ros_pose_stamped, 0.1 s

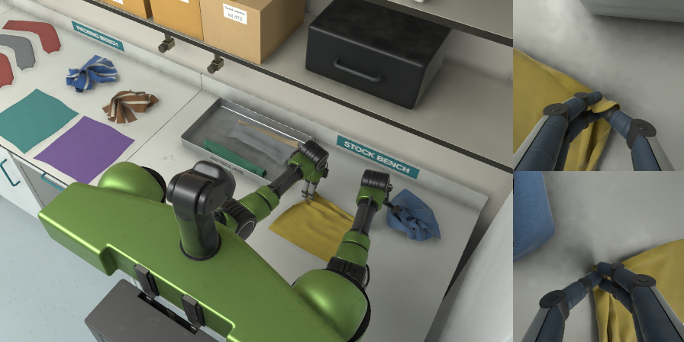R 701 -110 27, -21 0 -98, -98 4 21, 0, tips 0 -4 145, 12 6 147, -12 6 146. L 699 107 28, -21 0 -98, 98 6 -21, 0, tips 0 2 145, 12 -4 147, -12 -1 146. Base. Camera -278 -325 1437, 53 36 -77, 55 -84 -1
right_pose: {position: {x: 0.7015, y: -0.1102, z: 0.0272}, orientation: {x: 0.688, y: -0.718, z: -0.071, w: 0.077}}
right_gripper: {position: 0.0000}
right_thumb: {thumb_x: 0.0000, thumb_y: -0.0041, thumb_z: 0.1454}
right_index: {index_x: 0.0115, index_y: 0.0059, index_z: 0.1473}
right_middle: {middle_x: -0.0115, middle_y: 0.0060, middle_z: 0.1458}
left_pose: {position: {x: 0.6992, y: 0.1074, z: 0.0277}, orientation: {x: -0.680, y: -0.725, z: 0.071, w: 0.077}}
left_gripper: {position: 0.0000}
left_thumb: {thumb_x: 0.0000, thumb_y: 0.0022, thumb_z: 0.1450}
left_index: {index_x: 0.0115, index_y: -0.0037, index_z: 0.1470}
left_middle: {middle_x: -0.0115, middle_y: -0.0006, middle_z: 0.1459}
base: {forward: 0.0000, left: 0.0000, turn_left: 0.000}

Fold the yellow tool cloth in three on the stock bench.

right_pose: {position: {x: 0.7032, y: -0.1102, z: 0.0268}, orientation: {x: 0.688, y: -0.718, z: -0.071, w: 0.076}}
right_thumb: {thumb_x: 0.0000, thumb_y: 0.0174, thumb_z: 0.1328}
right_index: {index_x: 0.0115, index_y: -0.0121, index_z: 0.1387}
right_middle: {middle_x: -0.0115, middle_y: -0.0081, middle_z: 0.1389}
left_pose: {position: {x: 0.7008, y: 0.1077, z: 0.0270}, orientation: {x: -0.681, y: -0.725, z: 0.072, w: 0.074}}
left_thumb: {thumb_x: 0.0000, thumb_y: -0.0186, thumb_z: 0.1327}
left_index: {index_x: 0.0115, index_y: 0.0157, index_z: 0.1370}
left_middle: {middle_x: -0.0115, middle_y: 0.0149, middle_z: 0.1375}
base: {forward: 0.0000, left: 0.0001, turn_left: 0.000}
